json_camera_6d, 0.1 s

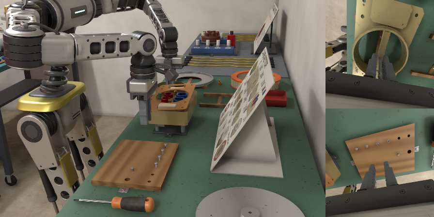R -47 27 1015, 3 93 36, -23 35 -91, 21. L 33 -103 1546, 4 93 35, 97 5 -24, 14. Base. Camera 529, -4 -93 -36
{"right": {"position": [-0.047, 0.027, 1.015], "rotation": [0.974, 0.052, -0.223, -0.226, 0.353, -0.908], "gripper": 0.021}, "left": {"position": [0.033, -0.103, 1.546], "rotation": [0.239, -0.353, 0.905, 0.970, 0.053, -0.236], "gripper": 0.014}, "base": [0.000, 0.000, 0.000]}

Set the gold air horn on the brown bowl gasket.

{"right": {"position": [-0.047, 0.028, 1.015], "rotation": [0.973, 0.051, -0.223, -0.226, 0.354, -0.908], "gripper": 0.021}, "left": {"position": [0.032, -0.142, 1.529], "rotation": [0.239, -0.353, 0.905, 0.970, 0.050, -0.236], "gripper": 0.000}, "base": [0.000, 0.000, 0.000]}
